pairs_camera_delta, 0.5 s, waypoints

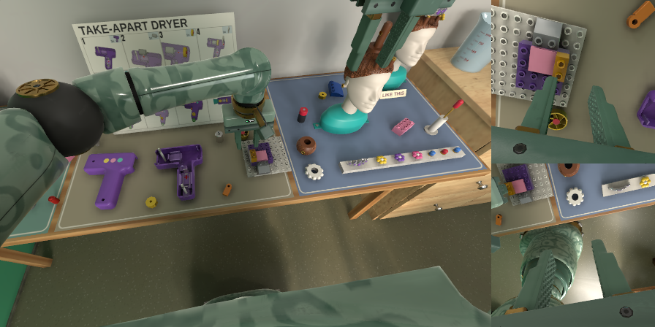R 188 -159 332, 0 54 84, 99 -14 9, 39. L 4 -54 571, -1 54 84, -99 14 -10, 34. Base. Head -9 57. Camera 545, 0 -54 -84

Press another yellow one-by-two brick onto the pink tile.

R: position x=-4 y=+0 z=+0 rotation rx=+0.1 ry=+0.6 rz=+0.2 | L: position x=-3 y=+0 z=+0 rotation rx=-0.1 ry=+0.1 rz=-0.2 | base forward=+23 left=+117 turn_left=+0.3 | head pan=+0.1 tilt=+0.0
